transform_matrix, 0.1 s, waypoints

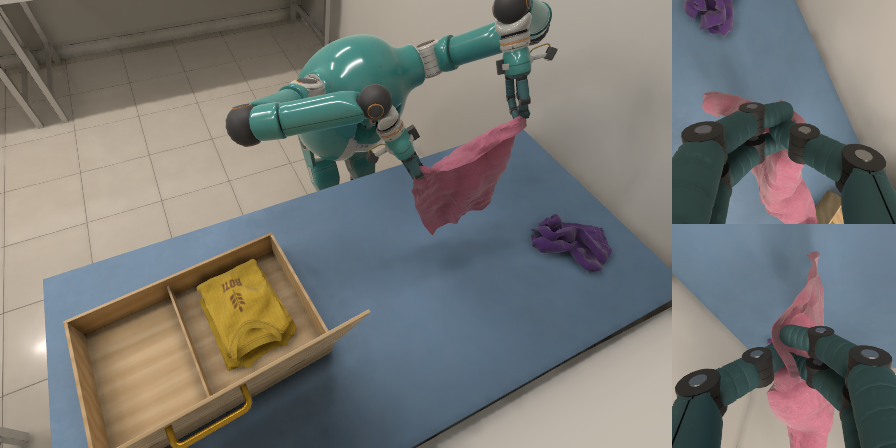R 505 -137 330, 37 45 -81, -91 34 -23, 0, tips 0 -3 141, 12 5 144, -12 4 144. L 541 103 456, 59 3 -80, 67 -58 47, 0, tips 0 -2 140, 12 -2 143, -12 -2 144. Base. Camera 946 -669 1030, -48 32 -82, 49 87 5
right matrix: -0.178 -0.911 0.371 0.505 -0.823 0.345 0.451 -0.137 -0.539 -0.225 -0.812 0.330; gripper: 0.000; thumb: 0.000 -0.003 0.141; index: 0.012 0.005 0.144; middle: -0.012 0.004 0.144
left matrix: 0.450 0.667 0.594 0.541 0.815 -0.579 0.032 0.103 0.365 0.470 -0.804 0.456; gripper: 0.000; thumb: 0.000 -0.002 0.140; index: 0.012 -0.002 0.143; middle: -0.012 -0.002 0.144
base: 0.000 0.000 0.000

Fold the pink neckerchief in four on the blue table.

right matrix: -0.143 -0.903 0.406 0.504 -0.875 0.307 0.374 -0.150 -0.462 -0.302 -0.834 0.349; thumb: 0.000 0.016 0.129; index: 0.012 -0.011 0.135; middle: -0.012 -0.010 0.136
left matrix: 0.368 0.743 0.559 0.536 0.891 -0.454 0.017 0.106 0.266 0.492 -0.829 0.444; thumb: 0.000 -0.018 0.129; index: 0.012 0.014 0.135; middle: -0.012 0.013 0.135
